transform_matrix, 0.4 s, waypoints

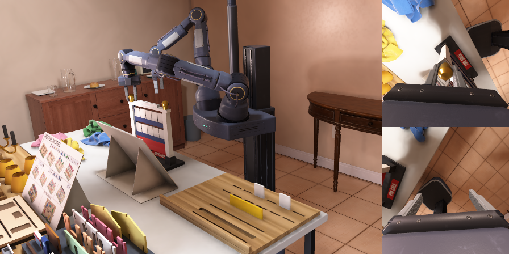R 269 -412 297, 0 0 -100, -52 -85 0, 110. L 485 -189 312, 0 0 -100, -92 38 0, 31. Base. Camera 865 1778 737, -32 -90 -29, -93 35 -7
right matrix: 0.851 -0.525 0.000 0.269 -0.525 -0.851 0.000 -0.412 0.000 0.000 -1.000 0.297; gripper: 0.110
left matrix: -0.384 -0.923 -0.001 0.485 -0.923 0.384 -0.002 -0.189 0.002 0.000 -1.000 0.312; gripper: 0.031
base: 0.000 0.000 0.000

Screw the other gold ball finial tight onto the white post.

right matrix: 0.851 -0.525 0.002 0.269 -0.525 -0.851 0.000 -0.412 0.002 -0.001 -1.000 0.297
left matrix: -0.854 -0.520 -0.002 0.486 -0.520 0.854 -0.003 -0.189 0.004 -0.001 -1.000 0.312; gripper: 0.029
base: 0.000 0.000 0.001
